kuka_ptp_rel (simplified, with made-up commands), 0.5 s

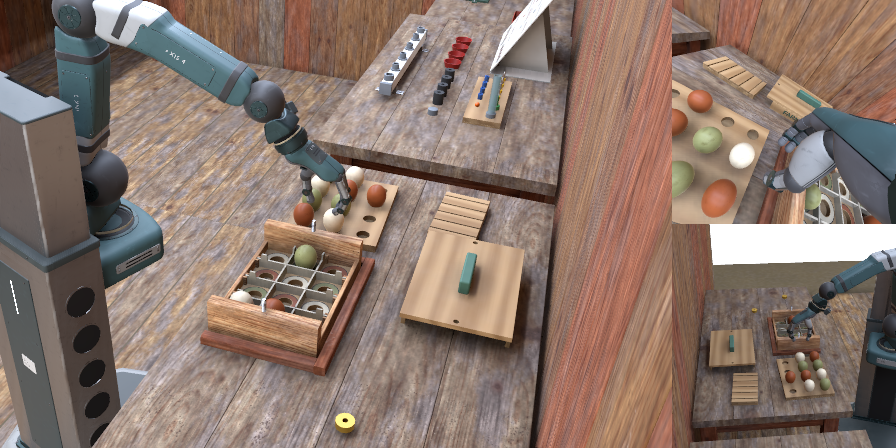R joints 62 -5 122 26 17, 297 -392 108, 16 7 -98, 26 -97 -3, 43, tips 15 17 124, 21 76 126, 4 76 126. Torso joints 469. Base. Camera -700 -1158 858, 68 50 -54, 62 -78 6

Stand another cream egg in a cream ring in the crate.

PTP_REL {A1 -3.86, A2 3.71, A3 -2.33, A4 -0.04, A5 3.07}
GRIP(43.4)
